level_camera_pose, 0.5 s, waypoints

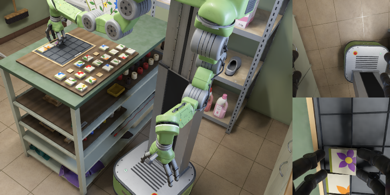R -472 988 1604, -11 99 7, 83 13 -54, 48, tips 18 -32 146, 18 32 146, -18 32 146, -18 -31 146. L 134 984 700, 0 100 0, -72 0 69, 126, tips 18 74 147, 18 -74 147, -18 -74 147, -18 74 147. Base. Camera 1034, 5 66 75, 100 -8 0
R382747651489599507583513446048t500500500i500500500m500500500r500500500 L533746425500600500428500569126t500500500i500500500m500500500r500500500 B500500500

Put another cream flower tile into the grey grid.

R379747653488599508583514446051t500499500i500501500m500501500r500498500
